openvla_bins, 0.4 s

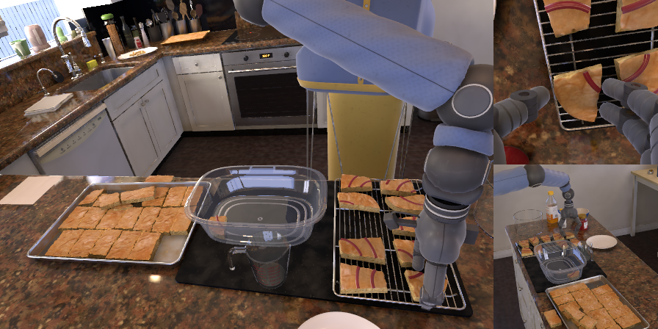R 339 218 597, 16 82 55, 41 -56 72, 58, tips 0 -41 176, 15 39 178, -15 40 178. Base. Camera 615, -15 -82 -55

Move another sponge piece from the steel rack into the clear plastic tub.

126 132 126 128 128 128 99 128 128 128 128 128 128 128 128 128 128 128 128
